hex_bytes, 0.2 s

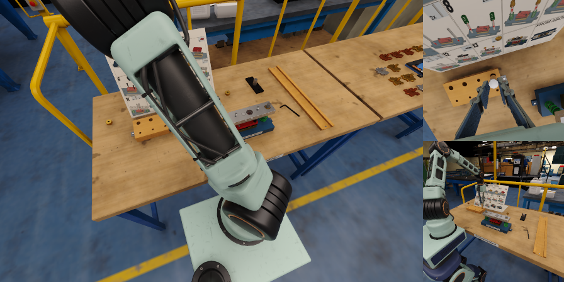R -168 511 524, -1 100 0, 95 1 32, 25. Base. Camera 625, 0 85 53, 100 0 0

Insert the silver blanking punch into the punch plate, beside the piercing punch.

7AE8825CA800807924E16800800800
